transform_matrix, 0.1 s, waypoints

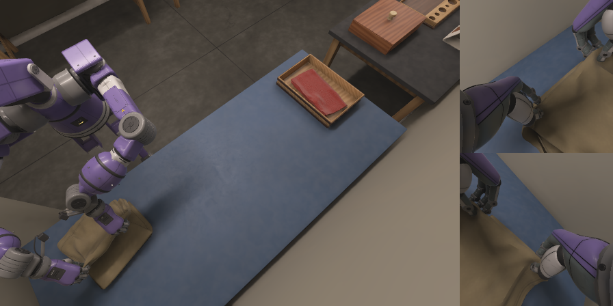R 557 -280 134, -11 -4 -99, 91 39 -12, 0, tips 17 44 122, 18 61 125, 4 58 125, -12 55 122. L 512 -102 134, -12 -1 -99, -99 -9 12, 0, tips 20 -44 122, 26 -60 126, 4 -59 125, -12 -53 121. Base. Camera 872 206 1059, -31 22 -92, 63 77 -3
right matrix: -0.395 0.912 -0.113 0.557 0.919 0.393 -0.045 -0.280 0.004 -0.121 -0.993 0.134; gripper: 0.000; thumb: 0.017 0.044 0.122; index: 0.018 0.061 0.125; middle: 0.004 0.058 0.125; ring: -0.012 0.055 0.122
left matrix: 0.094 -0.988 -0.123 0.512 -0.996 -0.093 -0.012 -0.102 0.000 0.123 -0.992 0.134; gripper: 0.000; thumb: 0.020 -0.044 0.122; index: 0.026 -0.060 0.126; middle: 0.004 -0.059 0.125; ring: -0.012 -0.053 0.121
base: 0.000 0.000 0.000

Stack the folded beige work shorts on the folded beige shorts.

right matrix: -0.399 0.913 -0.086 0.586 0.917 0.397 -0.045 -0.272 -0.007 -0.097 -0.995 0.104; thumb: 0.020 0.073 0.105; index: 0.020 0.039 0.116; middle: 0.004 0.048 0.120
left matrix: 0.093 -0.991 -0.096 0.541 -0.996 -0.092 -0.014 -0.094 0.005 0.097 -0.995 0.104; thumb: 0.020 -0.072 0.105; index: 0.020 -0.038 0.115; middle: 0.005 -0.046 0.119; ring: -0.012 -0.054 0.121
